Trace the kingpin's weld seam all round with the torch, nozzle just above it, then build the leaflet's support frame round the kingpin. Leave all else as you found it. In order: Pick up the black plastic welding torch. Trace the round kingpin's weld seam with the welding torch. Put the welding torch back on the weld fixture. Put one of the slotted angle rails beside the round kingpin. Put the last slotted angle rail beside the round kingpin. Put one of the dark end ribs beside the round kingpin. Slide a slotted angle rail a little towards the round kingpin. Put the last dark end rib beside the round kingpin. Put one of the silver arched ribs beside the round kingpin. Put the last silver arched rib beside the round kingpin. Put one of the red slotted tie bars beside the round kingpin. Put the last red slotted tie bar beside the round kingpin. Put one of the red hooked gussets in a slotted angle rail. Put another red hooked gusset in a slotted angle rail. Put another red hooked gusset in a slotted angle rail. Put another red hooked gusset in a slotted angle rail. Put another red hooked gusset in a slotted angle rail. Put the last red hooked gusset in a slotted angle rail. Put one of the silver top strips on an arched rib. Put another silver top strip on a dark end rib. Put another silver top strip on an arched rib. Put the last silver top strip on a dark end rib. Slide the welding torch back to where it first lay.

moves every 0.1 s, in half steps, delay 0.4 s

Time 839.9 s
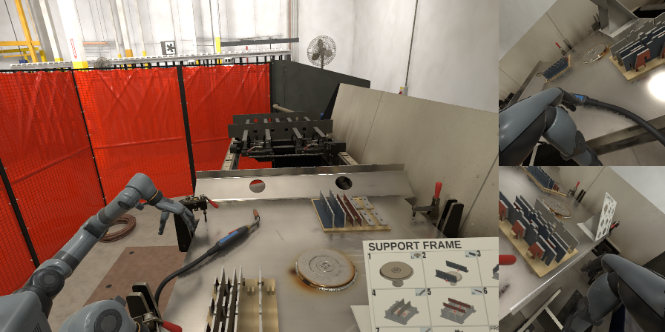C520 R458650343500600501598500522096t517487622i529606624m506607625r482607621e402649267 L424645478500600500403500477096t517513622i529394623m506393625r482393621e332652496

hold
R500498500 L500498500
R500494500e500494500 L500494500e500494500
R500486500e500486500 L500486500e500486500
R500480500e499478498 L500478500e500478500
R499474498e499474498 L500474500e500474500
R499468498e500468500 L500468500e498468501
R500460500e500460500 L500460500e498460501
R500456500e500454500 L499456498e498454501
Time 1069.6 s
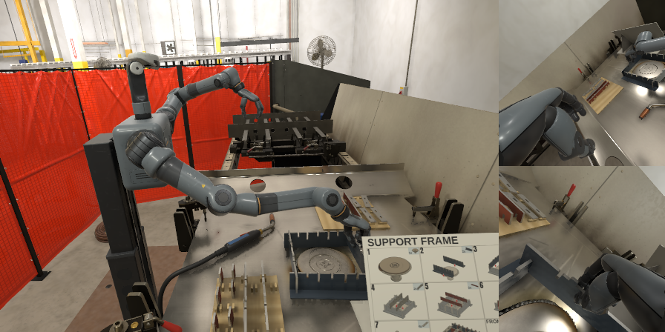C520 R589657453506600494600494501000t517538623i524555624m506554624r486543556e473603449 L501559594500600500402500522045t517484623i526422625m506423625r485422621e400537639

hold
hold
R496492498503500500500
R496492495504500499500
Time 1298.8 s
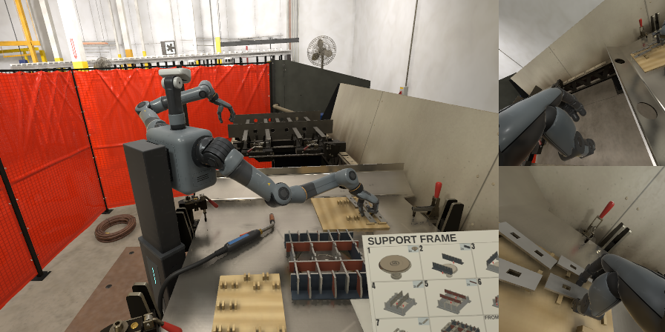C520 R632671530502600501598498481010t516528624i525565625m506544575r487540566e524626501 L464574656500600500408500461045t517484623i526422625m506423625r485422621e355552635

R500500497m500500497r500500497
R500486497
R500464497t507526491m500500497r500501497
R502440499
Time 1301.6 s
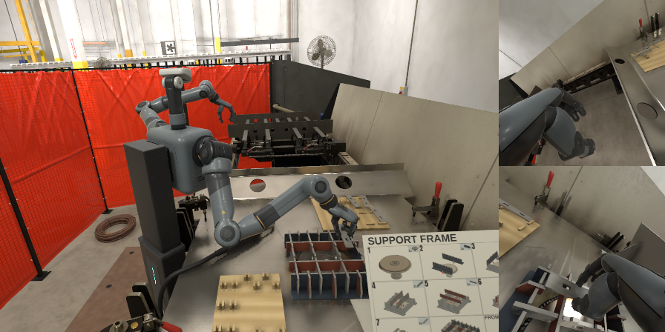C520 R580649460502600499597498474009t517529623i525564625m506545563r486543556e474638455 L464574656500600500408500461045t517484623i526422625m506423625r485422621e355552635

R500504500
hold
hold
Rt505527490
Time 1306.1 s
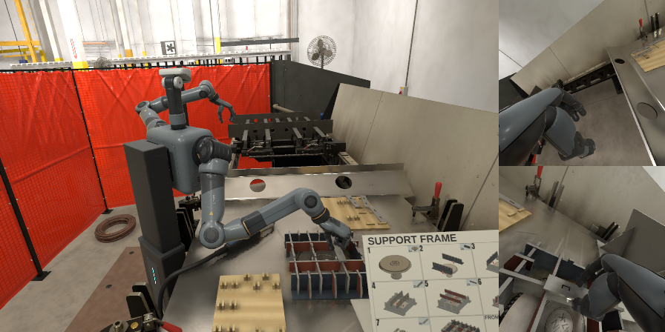C520 R572655451503600502595497470009t517529623i525563624m506545563r486543556e463639456 L464574656500600500408500461045t517484623i526422625m506423625r485422621e355552635

R502506499500498503500
R502506499500498503500
R500506497
R500504497501500502500
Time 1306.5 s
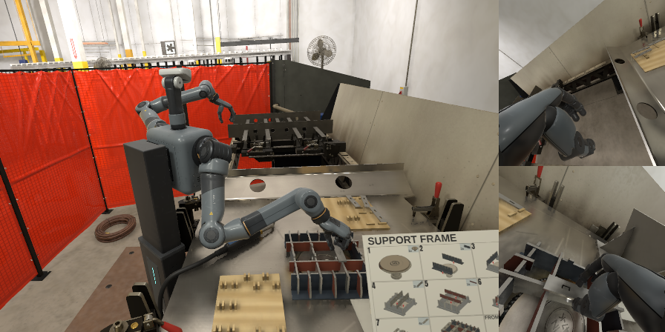C520 R572655451503600503595498470009t517529623i525563624m506545563r486543556e463639456 L464574656500600500408500461045t517484623i526422625m506423625r485422621e355552635

hold
hold
hold
hold
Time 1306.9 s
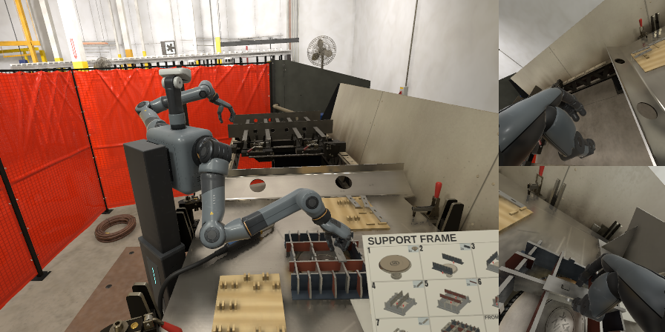C520 R572656451502600503596499471009t517528623i525563624m506545563r486543556e464639456 L464574656500600500408500461045t517484623i526422625m506423625r485422621e355552634

Rt505526491i498475489
Rt503513497i499488496
R500504500t500499500i500500501
Ri500501500
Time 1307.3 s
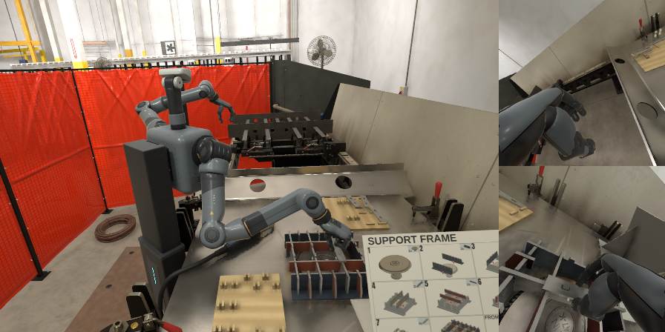C520 R572656451501600503596500471009t517528623i525563624m506545563r486543556e464639456 L464574656500600500408500461045t517484623i526422625m506423625r485422621e355552634

Rt500499500i500502500
Rt501499500i500502499
Rt500497500i500503500
Rt501494500i501506500m500499505r500498504
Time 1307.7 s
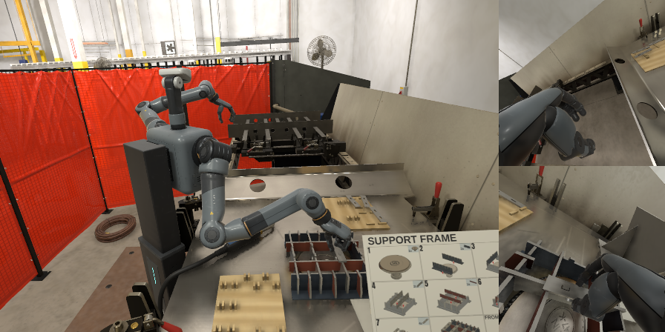C520 R573656451501600503596500471011t516527624i525564625m506545563r486543556e464639456 L464574656500600500408500461045t517484623i526422625m506423625r485422621e355552634

Ri500504500m500500506r500499505
Rt500497500i500503500m500500506r500499505
Rm500500506r500499506
R500490500m500500505
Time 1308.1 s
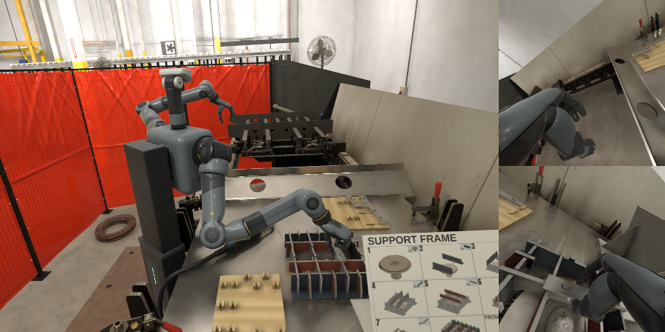C520 R572657451501600503596500471014t517525623i525567624m506545563r486543556e464639456 L464574656500600500408500461045t517484623i526422625m506423625r485422621e355552635

R502472499t500501500m500499505r500499504
R509458508
R521452522
R542462543499500498500
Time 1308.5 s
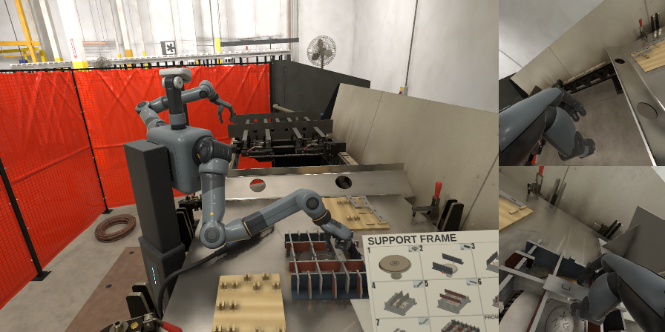C520 R572657451501600503596500471021t517520623i526571625m506544570r487541562e464639456 L464574656500600500408500461045t517484623i526422625m506423625r485422621e355552635

R563482565499498498500
R574498579497498500500e577498514
R575500583
R574500582499498498500
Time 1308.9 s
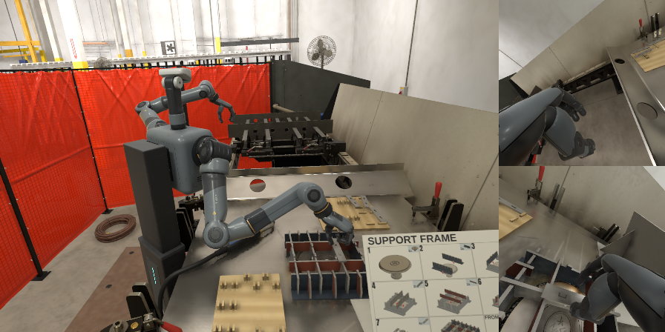C520 R574649453501600503596500471020t517521623i526571625m506543575r487540566e469638454 L464574656500600500408500461045t517484623i526422625m506423625r485422621e355552635

R574500582499498496500
R575500583499498496500
R574500582
R574500582500498497500
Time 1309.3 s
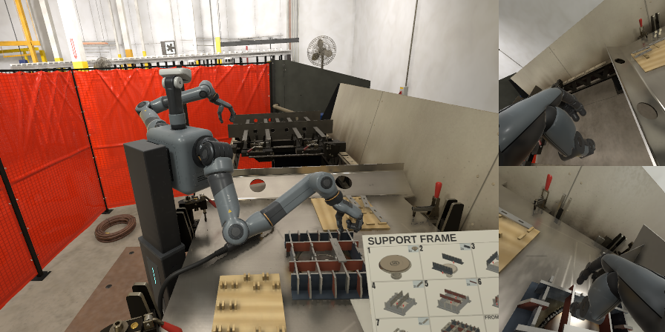C520 R589647469501600502596499472020t517521623i526571625m506543575r487540566e485638458 L464574656500600500408500461045t517484623i526422625m506423625r485422621e355552634

R575500583499498496500e570478546
R575500583497498497500
R574500582
R572500583499498496500
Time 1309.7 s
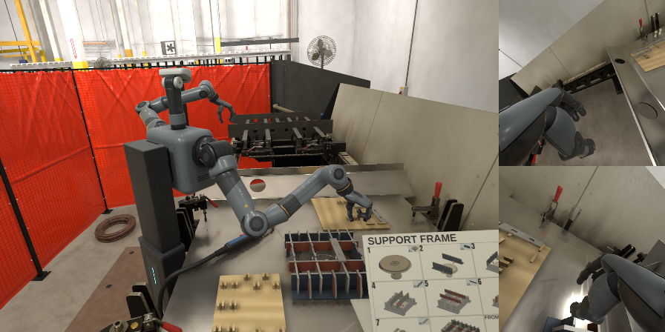C520 R605648486502600502596498473020t517521623i526571625m506543575r487540566e501636467 L464574656500600500408500461045t517484623i526422625m506423625r485422621e355552634

R572500583
R575502583499496496500
R574504582
R562518571499498496500
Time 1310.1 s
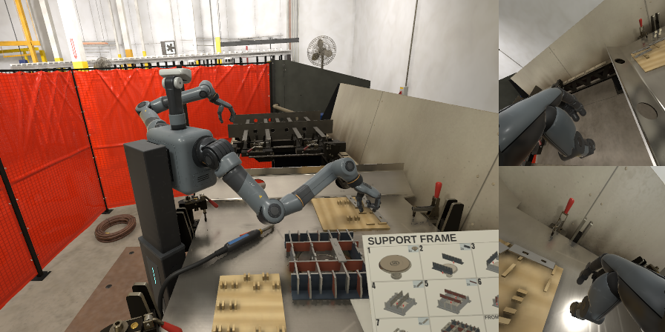C520 R621648504503600501596497474020t517521623i526571625m506543575r487540566e517630479 L464574656500600500408500461045t517484623i526422625m506423625r485422621e355552635

R548536557
R528548536
R511546517503498497500
R503534503
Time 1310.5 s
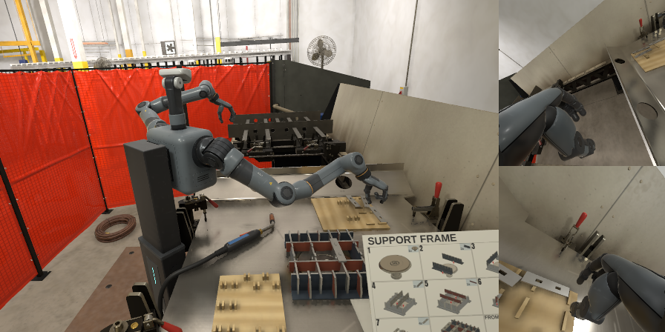C520 R637649521504600500597496475020t517521623i526571625m506543575r487540566e529620496 L464574656500600500408500461045t517484623i526422625m506423625r485422621e355552635

R500516500
hold
R498502501
hold
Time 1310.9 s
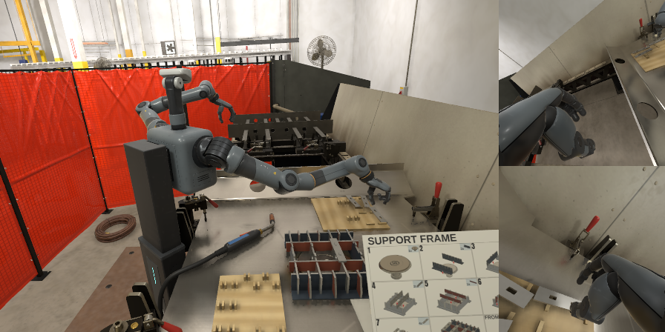C520 R644658529505600500597495475020t517521623i526571625m506543575r487540566e532614506 L464574657500600500408500461045t517484623i526422625m506423625r485422621e355552634

hold
R500514500
R499528498500498500500
R500536500
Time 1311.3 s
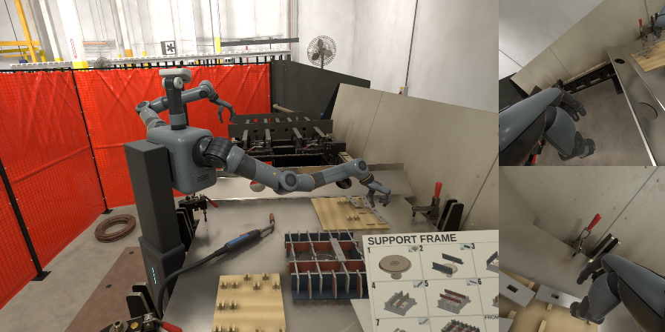C520 R644660529506600501597494476020t517521623i526571625m506543575r487540566e532614506 L464574656500600500408500461045t517484623i526422625m506423625r485422621e355552635

R500538500498498501500
R500532500
R500524500
R500520500
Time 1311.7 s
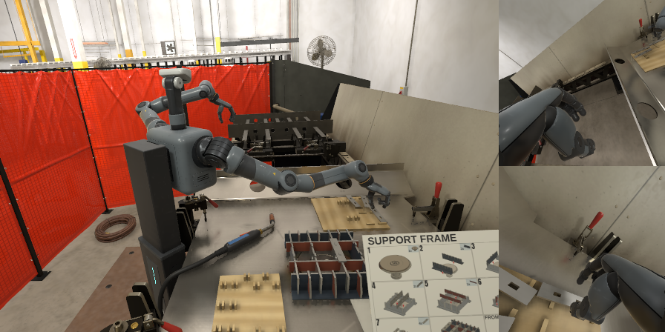C520 R644663529506600501597494476020t517521623i526571625m506543575r487540566e532615507 L464574656500600500408500461045t517484623i526422625m506423625r485422621e355552635

R500518500
R499512498
hold
hold
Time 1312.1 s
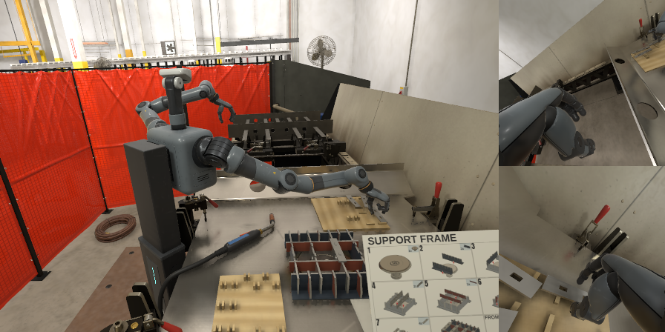C520 R644670529505600500597495477020t517521623i526571625m506543575r487540566e532614509 L464574656500600500408500461045t517484623i526422625m506423625r485422621e355552635

Rt500499500
hold
Rt500503500i500497500
Rt500504500i500496500
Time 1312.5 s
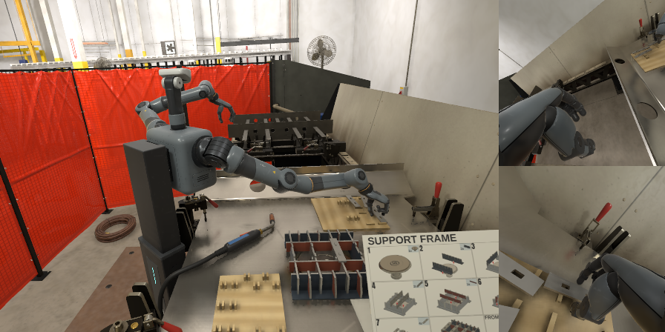C520 R644672529506600501597495477019t517522623i526571625m506543575r487540566e532614510 L464574656500600500408500461045t517484623i526422625m506423625r485422621e355552635

hold
Rt500504500i500496500
R502506499i500496500
Rt500503500i500496500
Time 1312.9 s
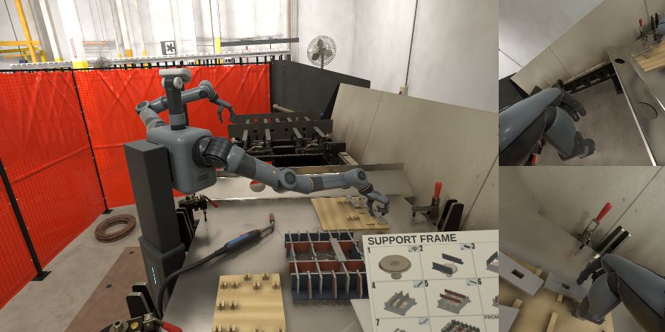C520 R644672529505600501597495477019t517522623i526571625m506543575r487540566e532614510 L464574656500600500408500461045t517484623i526422625m506423625r485422621e355552635

Rt500499500i500501500
Rt501507499i500492498m500500499r500500499
Rt502518495i499482494m500500497r500500497
Rt503527491i498474489
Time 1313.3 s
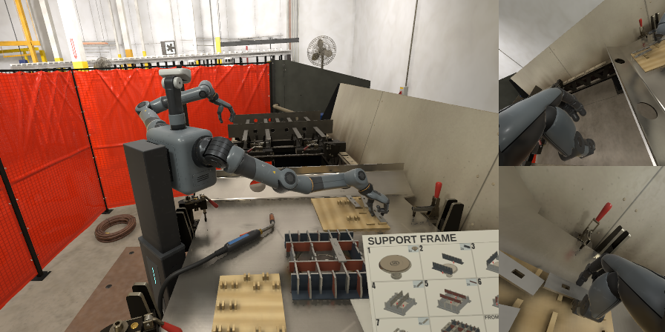C520 R644672529505600501597495477012t517526623i525566625m506543575r487540566e532614510 L464574656500600500408500461045t517484623i526422625m506423625r485422621e355552635

Rm500500497r500500497
Rt504527491i498474489m500500497r500500497
R502498499m500500497
R500484497t506526491m500500497r500500497
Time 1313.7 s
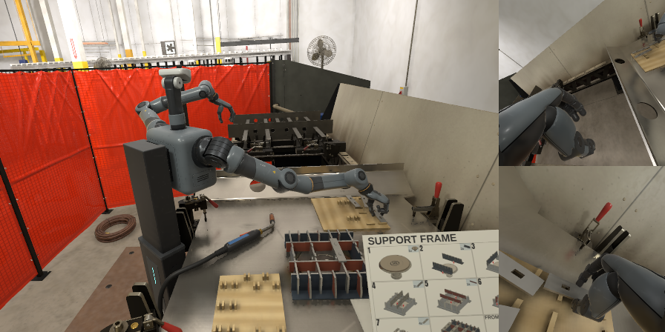C520 R644672529505600501597495477010t517528623i525564624m506543574r487540565e532614510 L464574656500600500408500461045t517484623i526422625m506423625r485422621e355552635

R502464499m500500497r500500497
R500442500
R497428500m500500497r500501498
R499424498
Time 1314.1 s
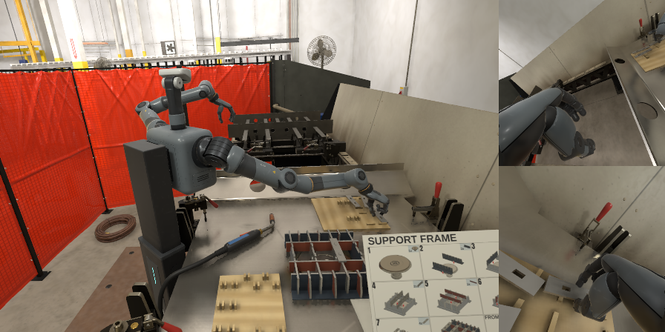C520 R644672529505600501597495477008t514529623i525563624m506543570r487540561e532614510 L464574656500600500408500461045t517484623i526422625m506423625r485422621e355552635

R494430490
R480444470t508527490m500501498r500501499
R464460444e480532433
R450482425501502502500
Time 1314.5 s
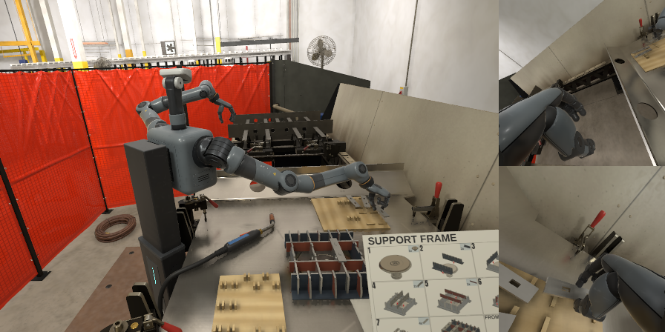C520 R644661529506600501597495477008t514529623i525563624m506544567r487541558e532615507 L464574656500600500408500461045t517484623i526422625m506423625r485422621e355552635

R443496414
R440504410500502503500
R438504411
R439504412500502503500
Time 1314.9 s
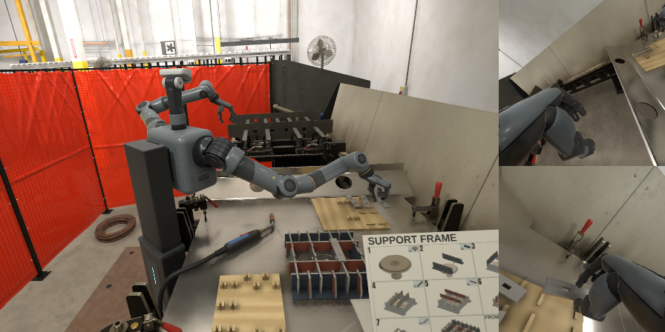C520 R640649523506600500597494477008t514529623i525563624m506544564r487542557e530618498 L464574657500600499408500461045t517484623i526422625m506423625r485422621e355552635

R442502413
R441504411500502503500
R440504410t508526490r500501499
R438504411500502503500
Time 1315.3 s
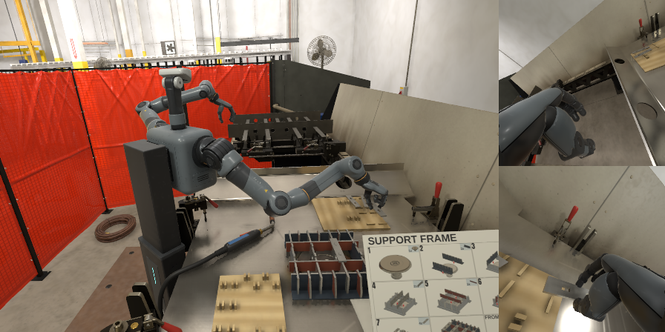C520 R628648505506600500597494476008t514529623i525563624m506545564r487542557e520627481 L464574656500600500408500461045t517484623i526422625m506423625r485422621e355552635

R438502411e436510446
R439502412e436506449
R442502413498502501500e437504456
R441502414
